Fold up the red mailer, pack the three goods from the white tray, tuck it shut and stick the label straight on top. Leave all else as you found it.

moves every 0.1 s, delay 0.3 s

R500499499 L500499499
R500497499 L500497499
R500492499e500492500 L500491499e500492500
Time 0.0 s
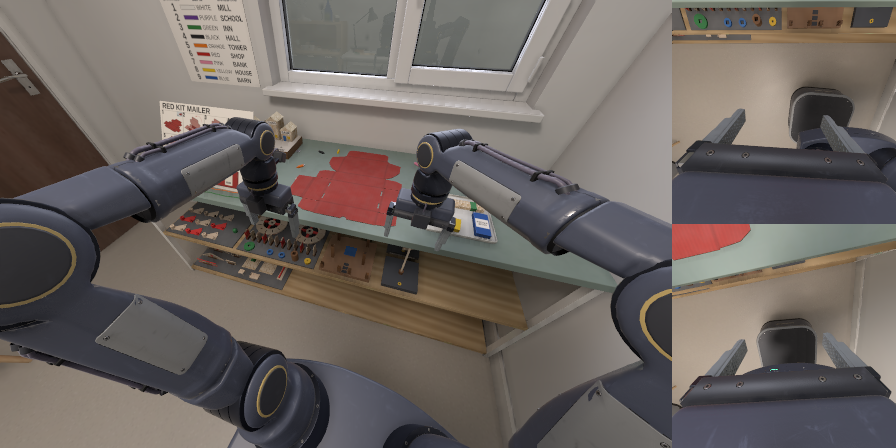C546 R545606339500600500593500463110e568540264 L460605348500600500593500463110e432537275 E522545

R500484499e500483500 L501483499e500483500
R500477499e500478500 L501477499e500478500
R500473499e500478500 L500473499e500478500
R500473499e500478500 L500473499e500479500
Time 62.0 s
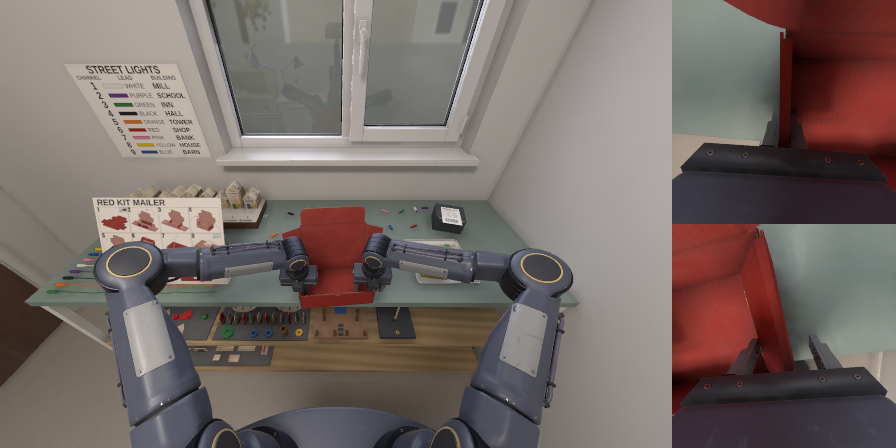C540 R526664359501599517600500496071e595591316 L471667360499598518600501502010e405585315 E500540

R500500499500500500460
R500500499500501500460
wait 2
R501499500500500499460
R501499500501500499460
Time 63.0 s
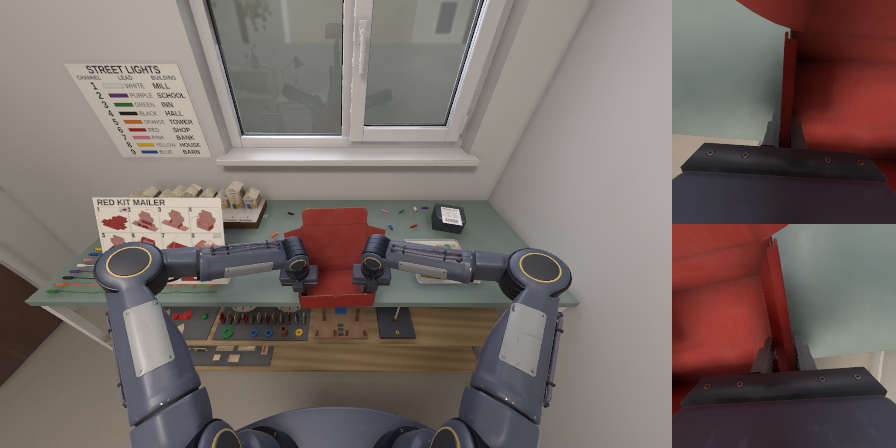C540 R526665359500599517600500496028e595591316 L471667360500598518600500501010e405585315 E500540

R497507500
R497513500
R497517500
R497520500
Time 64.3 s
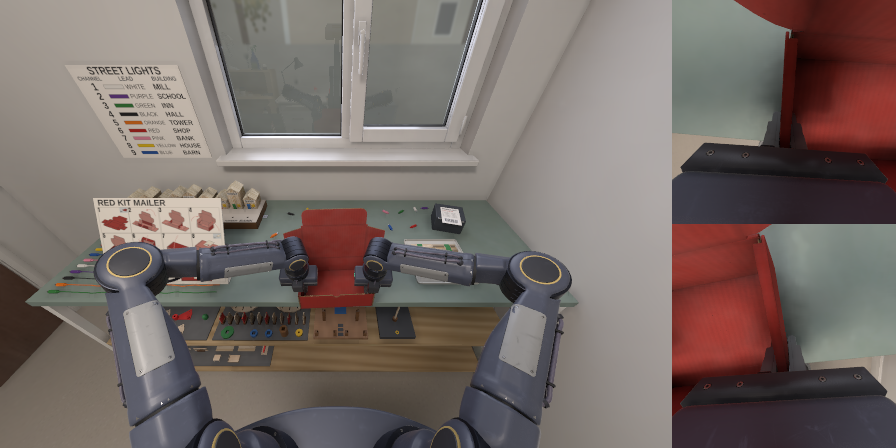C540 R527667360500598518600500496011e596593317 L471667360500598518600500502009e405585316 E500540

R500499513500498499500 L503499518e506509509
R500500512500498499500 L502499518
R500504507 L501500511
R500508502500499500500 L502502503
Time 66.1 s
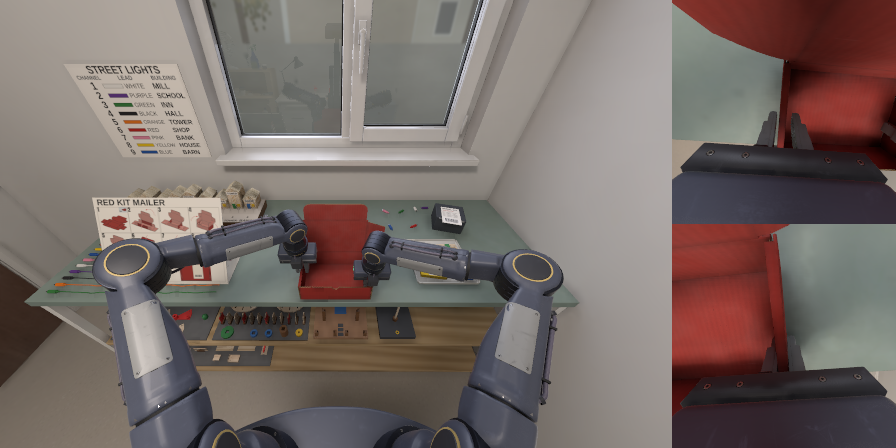C540 R527667365500598517600500500009e594593318 L471650370504599517600496500020e407583315 E500540

L479488511496501483500
L479488511496501483500
L480489512496501483500
L478491518496502483500
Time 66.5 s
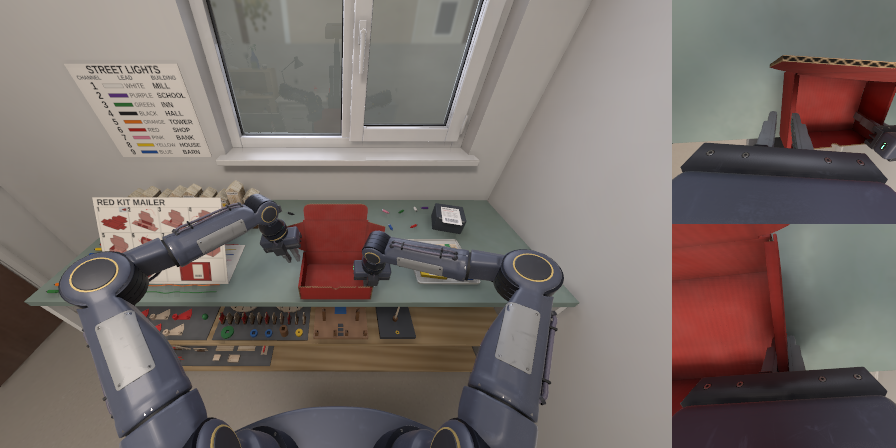C540 R527667365500598517600500500009e594593318 L463642373526596511596474499020e397585309 E500540

L476493525496502483500
L481495530496502486500
L490498532497502490500
L509503526498501494500e525517526
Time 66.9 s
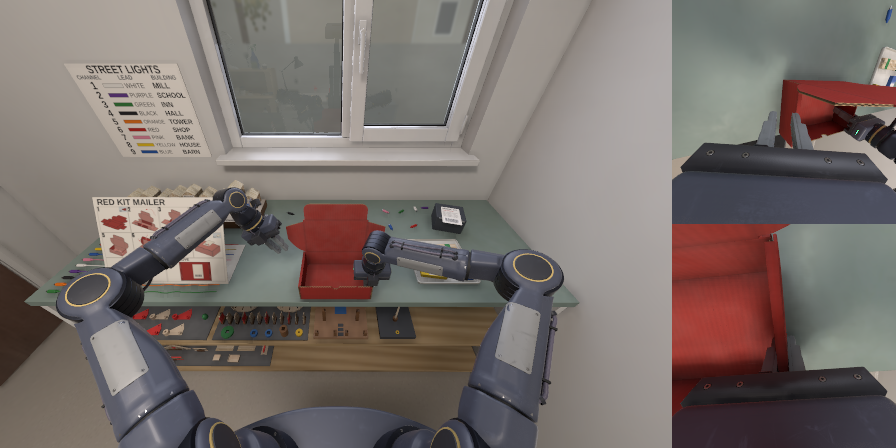C540 R527667365500598517600500500009e594593318 L454637380550586504586450499020e391594307 E500540

L525507513
L522506494
L511503477501500501500
L507502471503498501500
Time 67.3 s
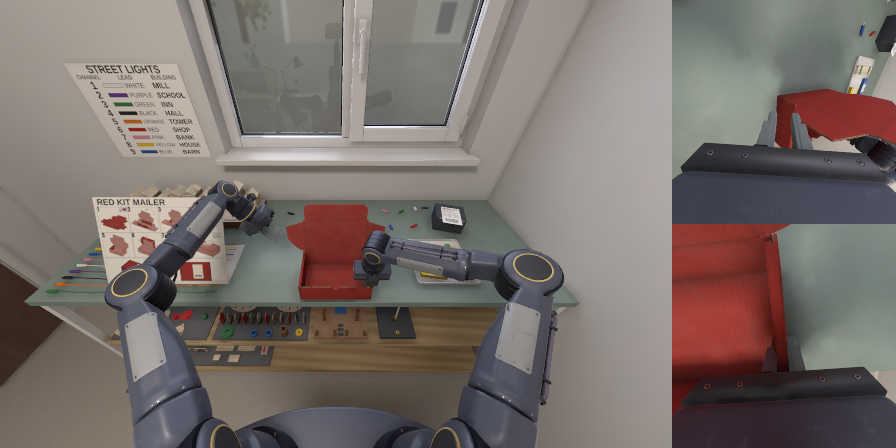C540 R527667365501598517600499500009e594593318 L453638392562578499578438500020e398603316 E500540

L511502473505496500500
L517501477508494500500e477496476
L522500481511491500500
L526496487513490502500
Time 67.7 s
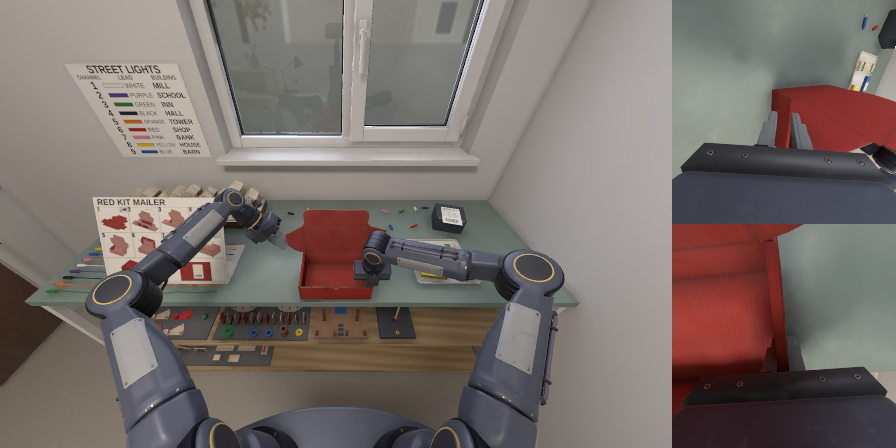C540 R527667365500598517600500500009e594593318 L458640384561579503579439500020e393603312 E500540

L528494492514490504500
L528494499515490505500
L524495504513491506500e514470500
L518495507509493506500
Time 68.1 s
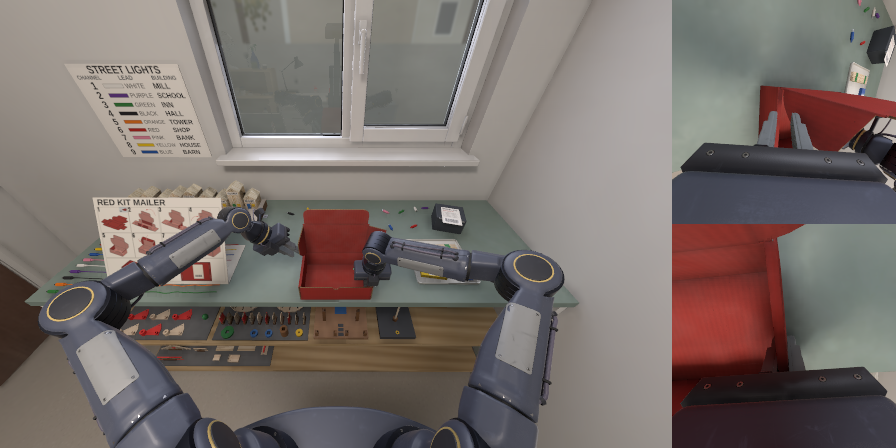C540 R527667365500598517600500501009e595594318 L467639377557578525581441501020e385598302 E500540

L513496508506494505500
L510497509505493506500
L510498510504493506500
L511499514502490507500
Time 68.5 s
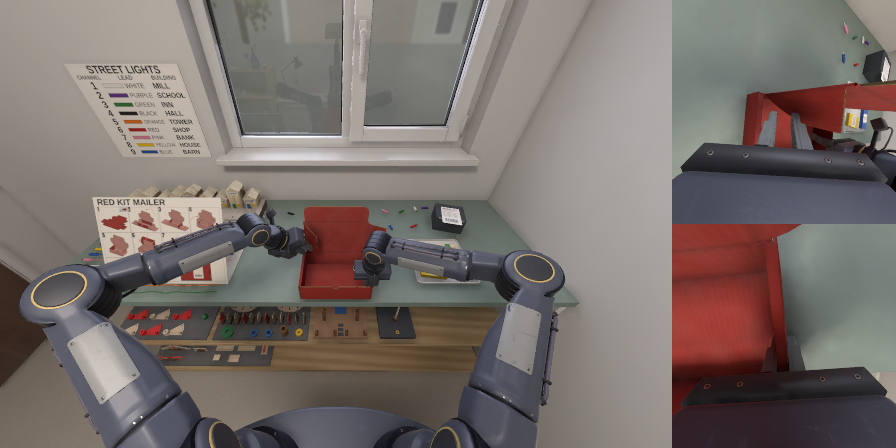C540 R527667365499598517600500500009e595594318 L476637379546577544585448502020e390585301 E500540

L511499519500488507500
L508499518498489504500
L504501513497492501500
L502502509498495500500
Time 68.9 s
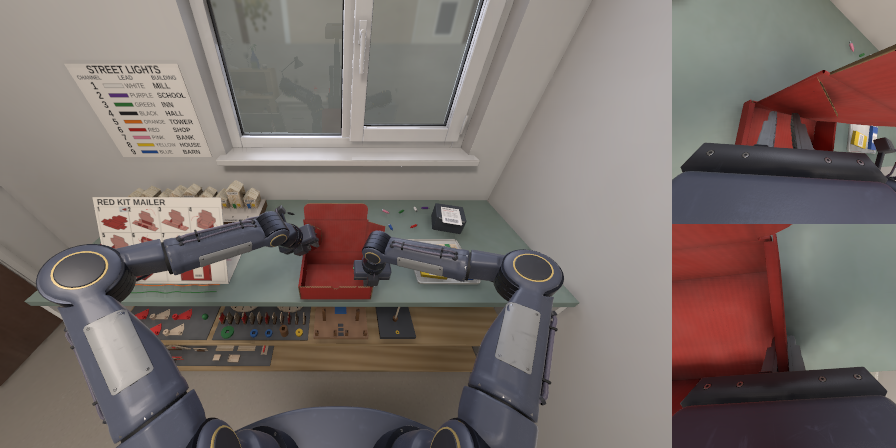C540 R527667365500598517600500500009e594594318 L481637384532579553589456511020e400576305 E500540

L501502507
L500501505
L500501504
hold
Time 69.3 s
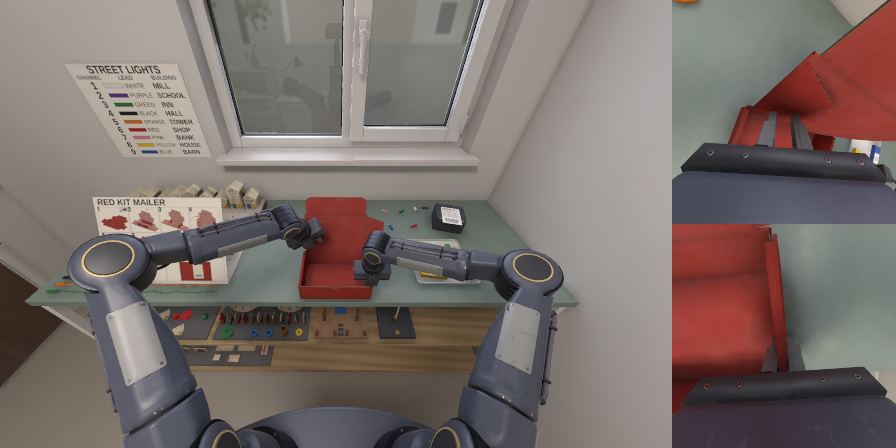C540 R527667365500598517600500499009e594593318 L482637389525581553588458522020e407575310 E500540

L500501502
L499501503
L499501503
hold
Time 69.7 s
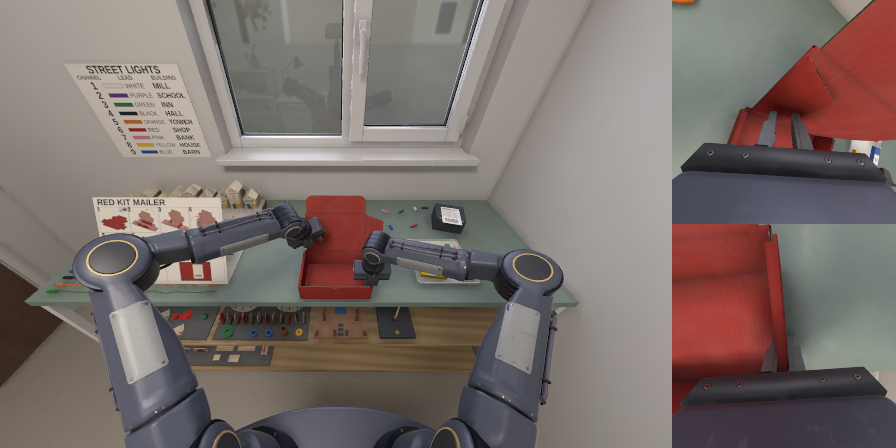C540 R527667365500598517600500499009e594593318 L482638390526581553588458522020e408576311 E500540

L499500499e498503501
L496498486500504503500e493498494
L493497471499507506500e490490486
L492497463499509507500
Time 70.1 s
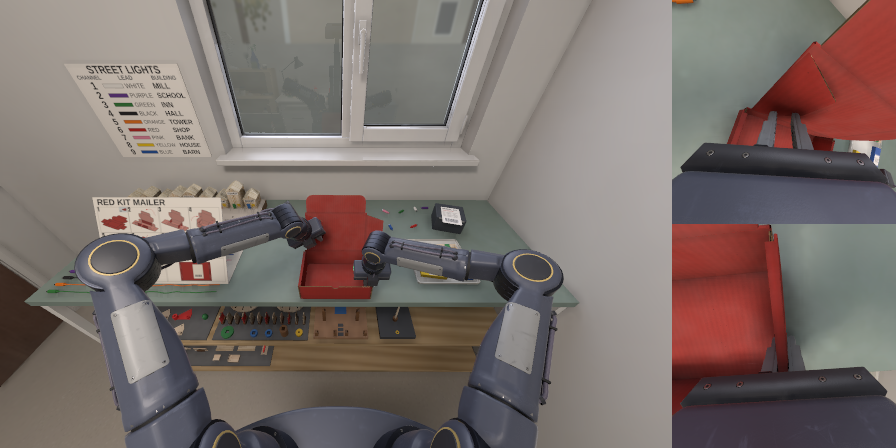C540 R527667365500598517600500499009e594594318 L482638391526581553588458522020e408576311 E500540

L494497465499509507500
L496498478
L498499492
L499500499499500500500
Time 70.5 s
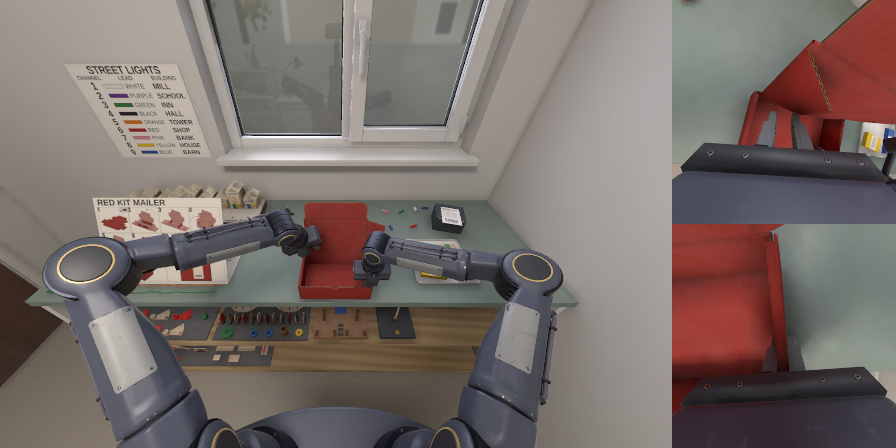C540 R527667365500598517600500500009e594594318 L480637380525583550592464514020e404573306 E500540

hold
hold
hold
R500509499 L500499499
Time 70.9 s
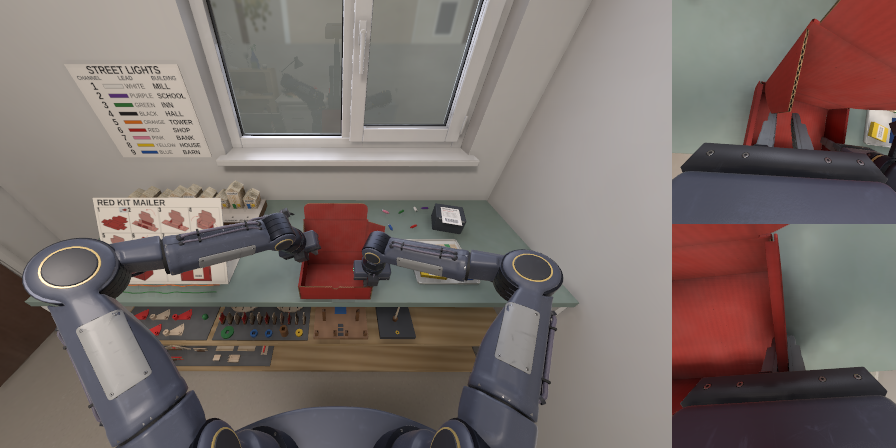C540 R527667365500598517600500500009e594594318 L479637375524584548594467510020e403570303 E500540

R498509498 L498499498 B501498500
R496509496e498508504 L495499497 B503496500
R493509494 L494500496 B504493500
R491509493 L492500494 B505491500
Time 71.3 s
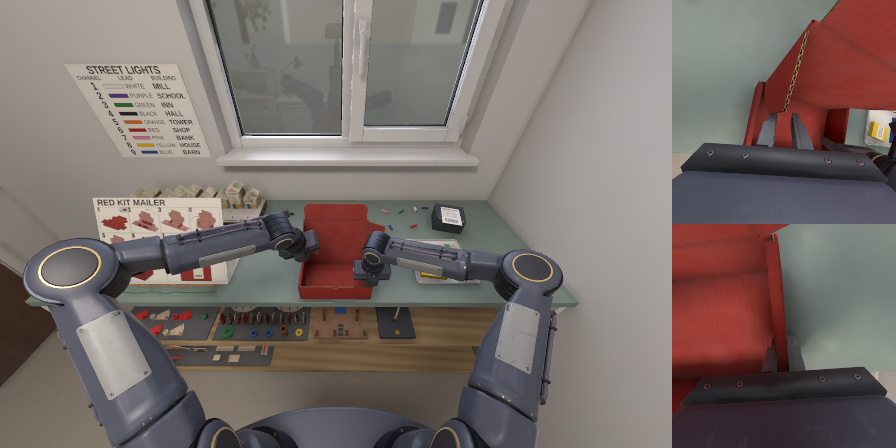C540 R527667365500598517600500500009e594594318 L479637375524584548594467510020e403570303 E500540

R490509493 L490499493 B506489500
R489509492 L488499493 B507488500
R489509491 L489500492e491500490 B507488501
R488509491 L488500492 B507487501
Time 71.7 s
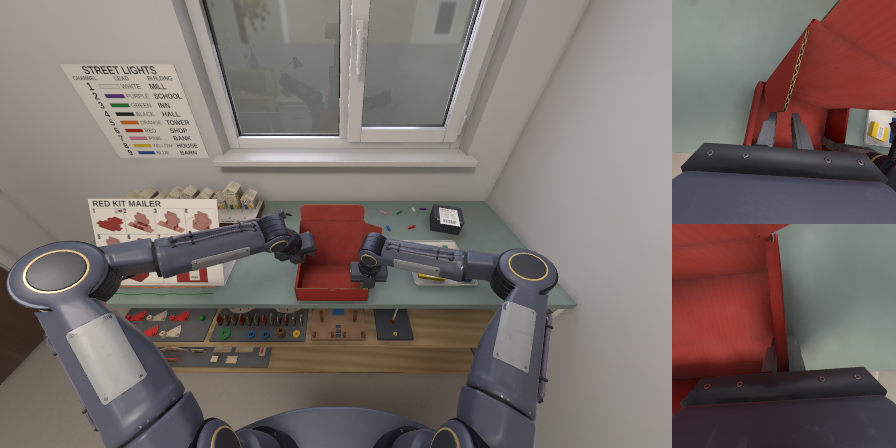C540 R524667363500598517600500500009e593594319 L477637373524584548594467510020e401569300 E500540

R488509492 L489500493 B507487500
R490509492 L490499493 B507489500
R492509493 L490499494 B506490500
R494509495 L493500495 B505492500
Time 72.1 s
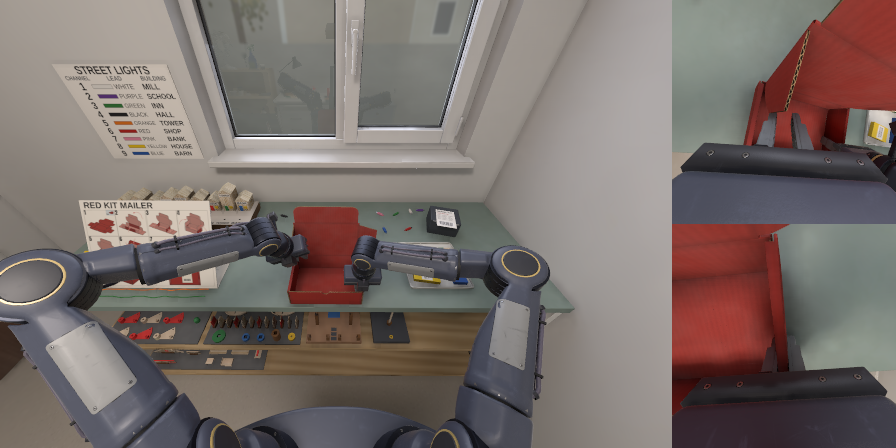C540 R518667360500598517600500499009e589593320 L471637370524584548594467510020e397568295 E500540

R496509496 L495500496 B503494500
hold
R501509499
Re501508502
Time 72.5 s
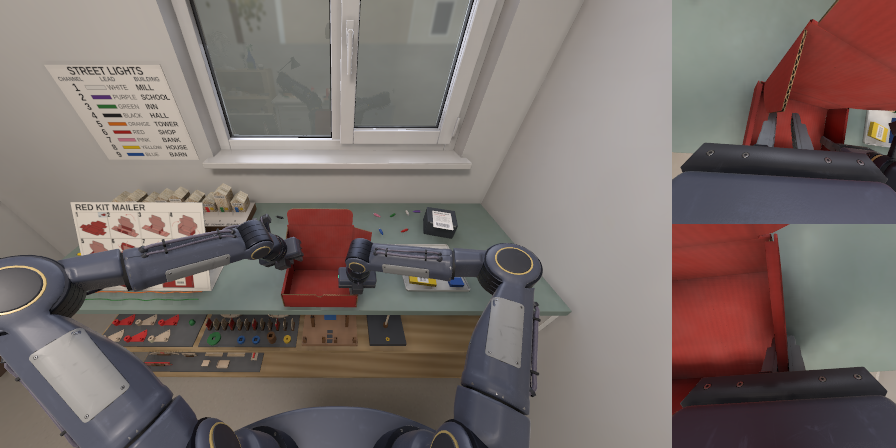C540 R515667358500598517600500499009e587593322 L468637368524584548594467510020e395567292 E500540

hold
hold
hold
R500498499500500500540 L492502486497504506500
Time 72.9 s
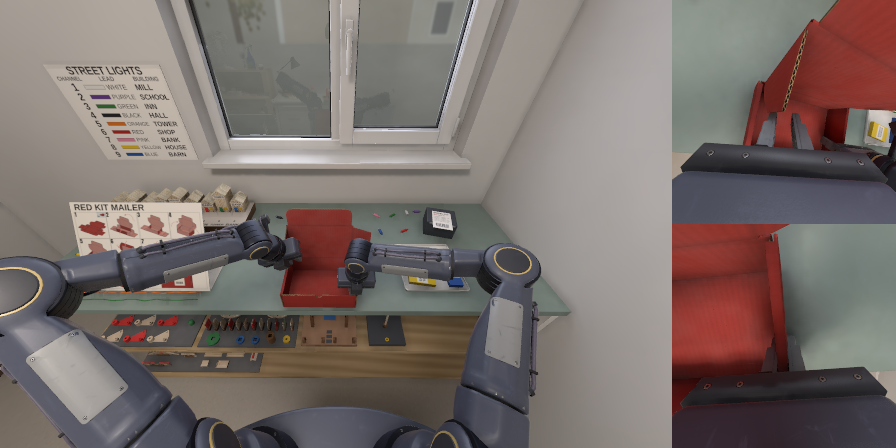C540 R514667358500598517600500499009e587593323 L467637367524584548594467510020e395567291 E500540

R500496499500500500540 L482504474494508511500
R500494499500500500540 L476504470494509513500
R500491501500500500540 L471505474494508513500e495494484
R500478509500500500528 L463508483494505511500e492499485
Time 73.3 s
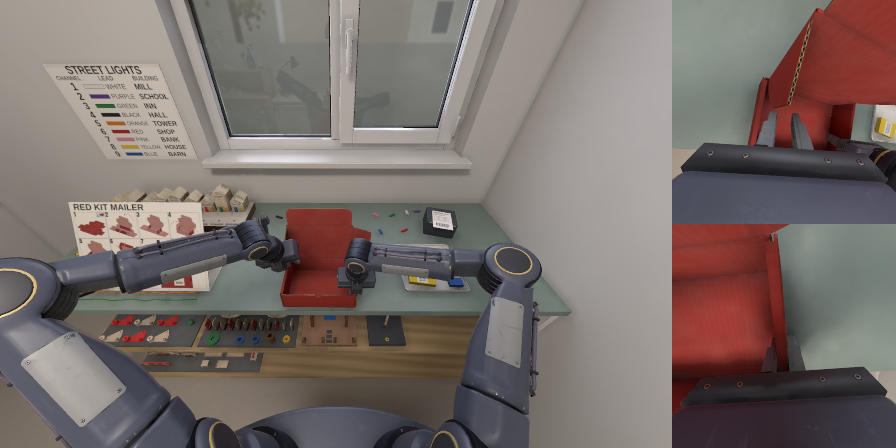C540 R514666357500598517600500499010e587593322 L464637363521587545596473507020e395566289 E500540

R500464516 L453511492495502509500e490502485
R503454511 L447512496496501509500e490502485
R508454499 L452511497496500508500e492502488
R524466493 L471506497497500505500e496502494
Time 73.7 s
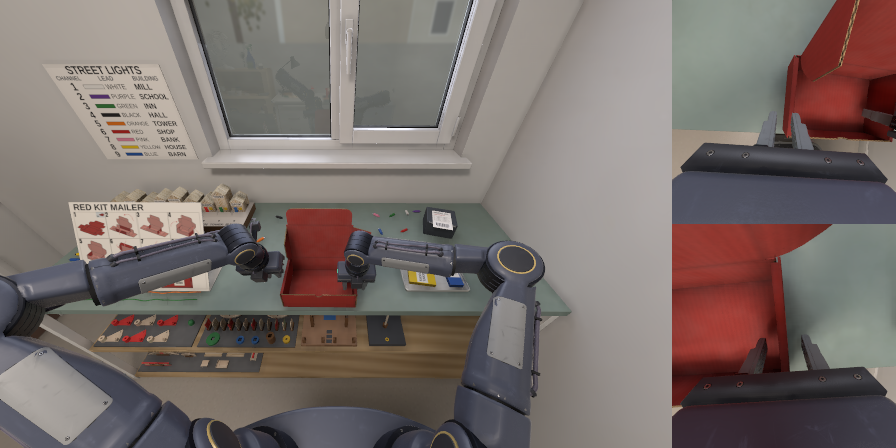C540 R514662359500599517600500499049e586591321 L453639355511593536599489499020e392563281 E500540

R541481491 L490502498e499501499
R550493494e536496472 Le500500502
R552497498500501500500e534500472
R552500503e530502473
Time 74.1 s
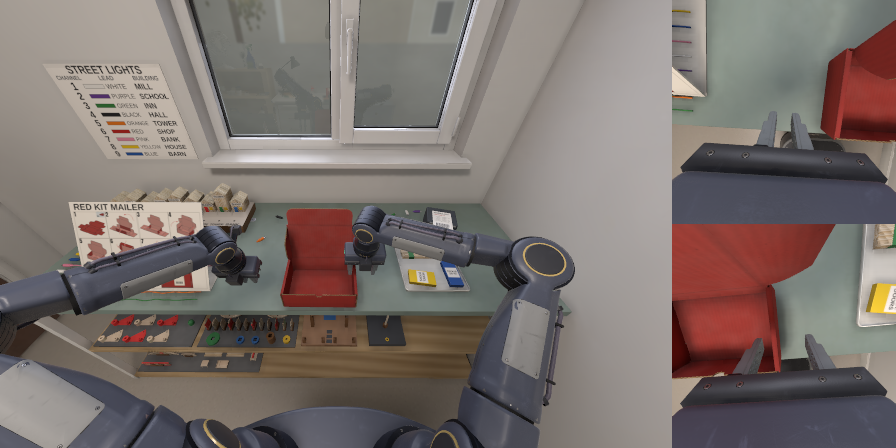C540 R519643361500598517600500499060e589582316 L434644354501595531600499499020e389564276 E500540

R552501507e526503476
R550502511500501500500e522505479
R552502513e519506481
R550502514e516507484
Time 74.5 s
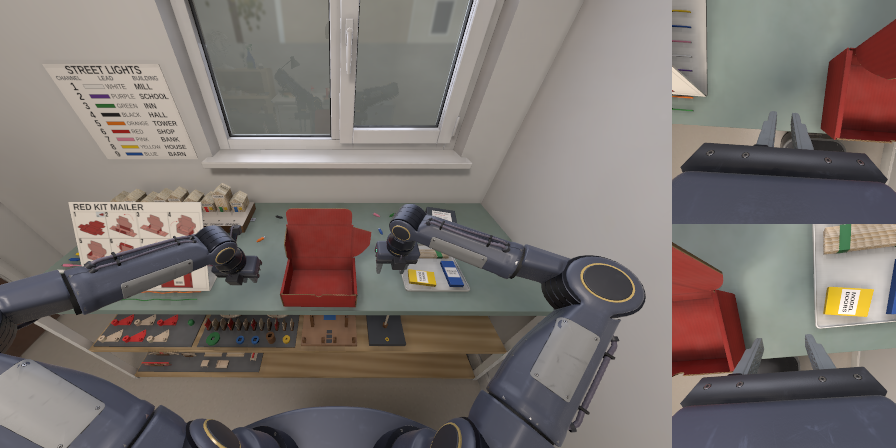C540 R543641360500598517600500498060e604581303 L434644354501595530600500499020e389564276 E500540

R549502514e513508488
R549502514500501499500e511509490
R550502514e510509491
R550502514e508509494
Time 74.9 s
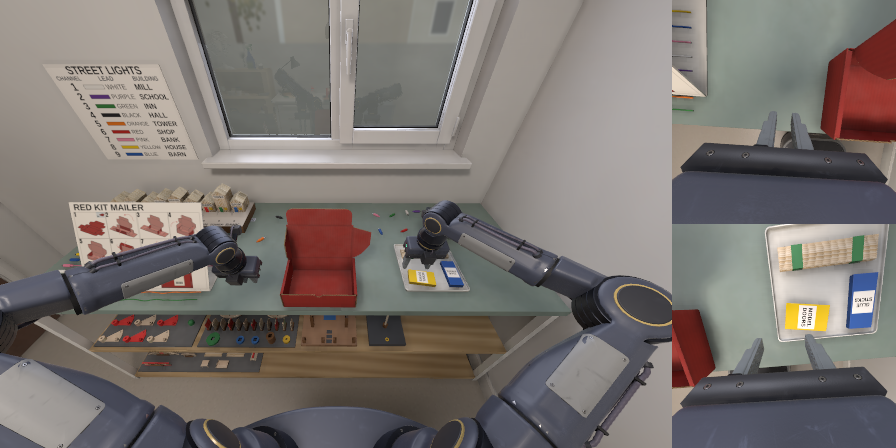C540 R565643366500599517600501498060e612584295 L434644354501595531600500499020e389564276 E500540

R551504514500501500500e507510496
R549510510e508512495
R544516505e509514494
R527512501
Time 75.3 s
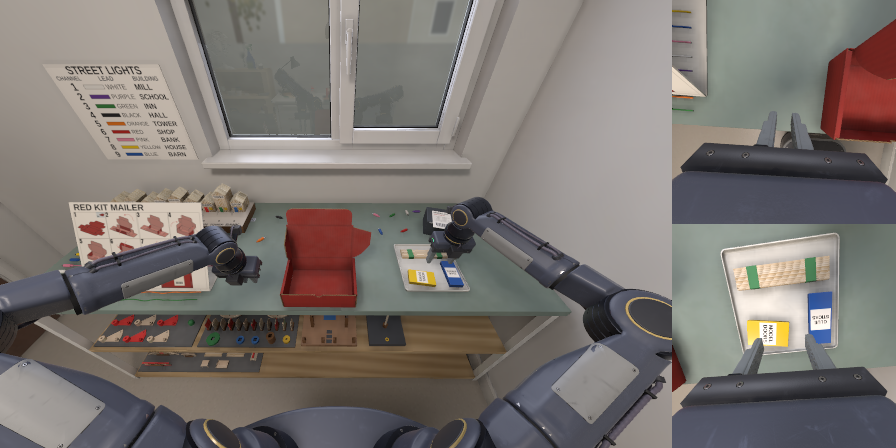C540 R587644373500599517600500497060e617588291 L434644354501595531600500499020e389564276 E500540

hold
hold
R499499499
hold
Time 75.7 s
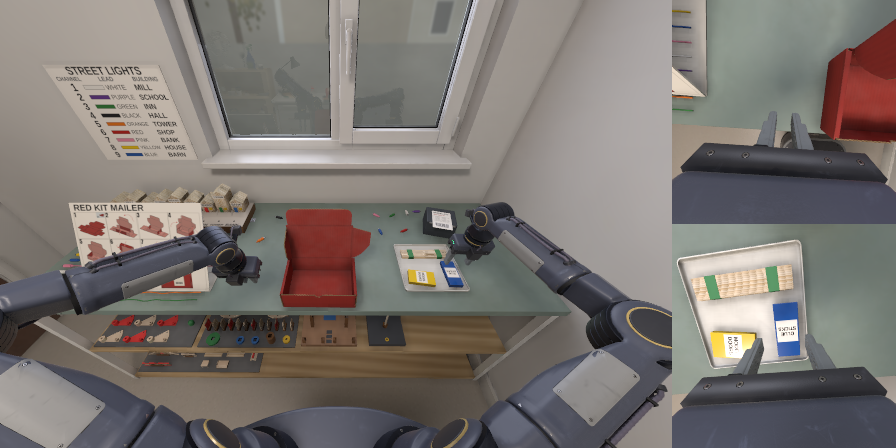C540 R602649375500599517600501496060e620593289 L434644354501595531600500499020e389564276 E500540

hold
hold
R500499499
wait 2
R500518500
R500536501
R500536500e504519503
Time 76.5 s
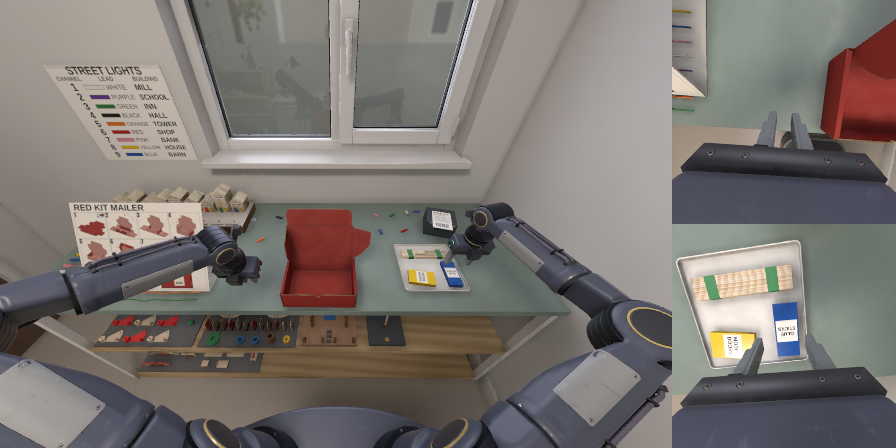C540 R602649375500599517600500496060e620593289 L434644354501595531600500499020e389564276 E500540

R499525499e503515502
R499515499e502510501 L499499499
R500509499
hold
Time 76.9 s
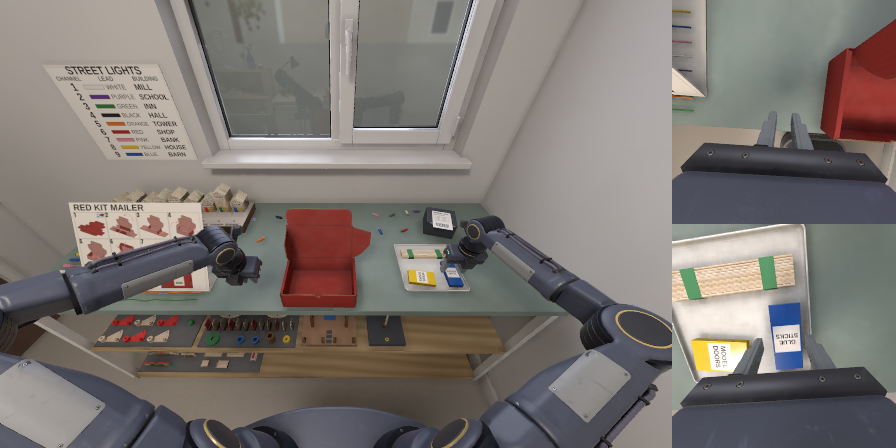C540 R602661375500599517600500496060e621598290 L434644354501595530600500499020e389564276 E500540

hold
hold
R499499499500500500460
R499499499500500500460
